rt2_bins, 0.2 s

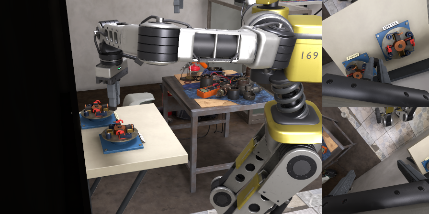R 345 -314 306, 0 0 -100, 0 100 0, 110. L 479 149 97, 0 -1 -100, 20 98 -1, 11. Base. Camera 168 1118 511, 16 -90 -40, -99 -17 -1

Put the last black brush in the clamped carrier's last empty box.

0 128 128 128 128 128 128 0 123 156 127 129 127 183 255 128 128 128
